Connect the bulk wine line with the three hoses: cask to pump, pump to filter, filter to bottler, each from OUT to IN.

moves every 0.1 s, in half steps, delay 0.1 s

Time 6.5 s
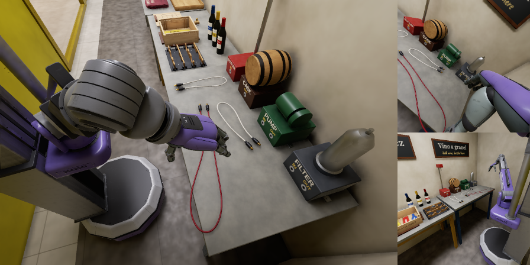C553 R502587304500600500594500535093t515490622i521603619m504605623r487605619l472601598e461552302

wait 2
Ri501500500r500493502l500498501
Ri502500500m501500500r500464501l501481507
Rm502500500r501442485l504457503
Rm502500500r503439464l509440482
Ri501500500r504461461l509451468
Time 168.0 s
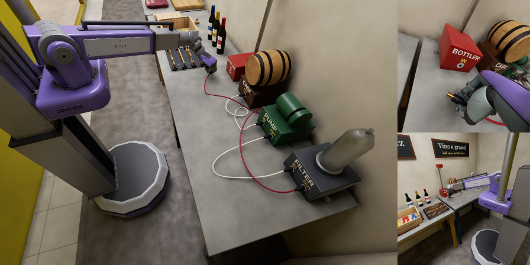C553 R523667493507599508590497457011t514533621i524560622m506558623r492529568l484531559e473612480

R520496490496566494500
R522496490496566496500
R522496490494566496500r500500497
R522494490494564498500
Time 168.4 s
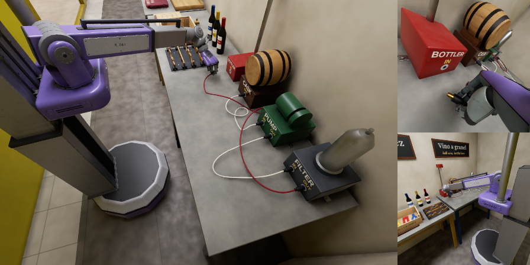C553 R527666491512599501563494422011t514533621i524560622m506558623r492529566l483531557e481613491

R518496490494562498500
R516496490496552500500
R512498492496536500500
R508496494498522500500
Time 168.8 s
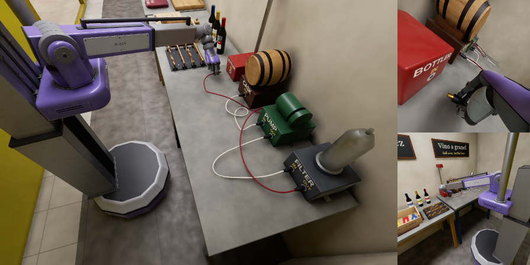C553 R530666489512599494529490405011t514533621i524560622m506558623r492528564l483531557e493614501

hold
hold
R498498498
hold
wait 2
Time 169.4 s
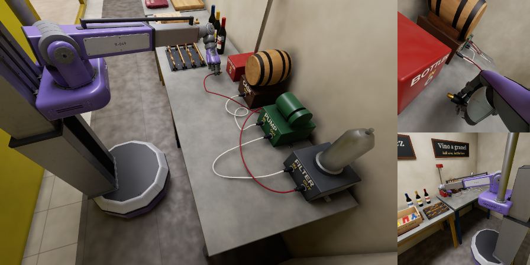C553 R531666489512599492523490403011t514533621i524560622m506558623r492528564l483531557e497614502

hold
R512498500500502500500t504515494
R526498504500504500500
R542498510500506500500
R552498511500508500500
R548496509
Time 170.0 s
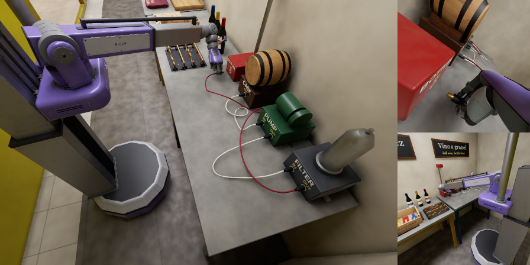C553 R536666490511599492521489403011t515532621i524560622m506558623r492528564l483531557e502614504

R534496506
R522496504502502498500
R516498502
R510498500
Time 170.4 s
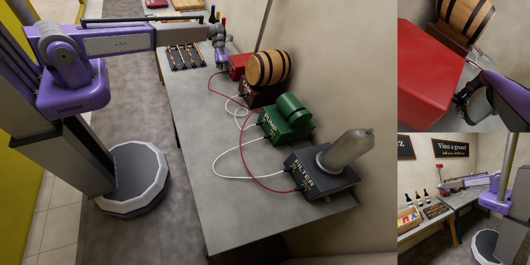C553 R543666492511599491518489402011t515532621i524560622m506558623r492528564l483531557e510614507

R502498498500500500500
hold
hold
R504498502t505527488i497486496m499486493r499501499l501500502
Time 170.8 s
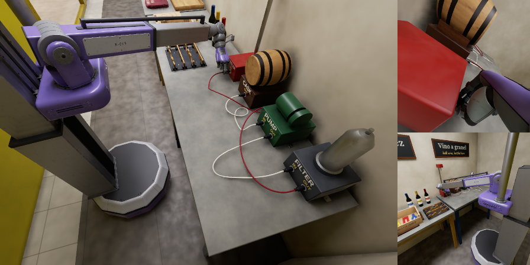C553 R545666492511599492517490402011t514532621i524560622m506558623r492528564l483531557e511614507

R510498504t508541476i496478491m499478487
R514498506t509544471i496475489m499476485
R514498506t510545470i496473488m499474484l500500501
R516500506508500502500m499474484
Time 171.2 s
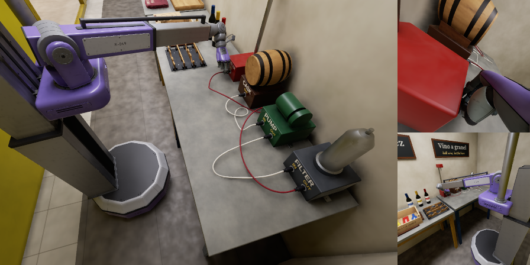C553 R546666493511599491517490402009t514534621i523560622m505557622r492529565l483531557e512615508

R516498504516500504500r500500498
R520498506520498504500t509544470i496474489l501500500
R522500508520498504500
R526500510522498504500
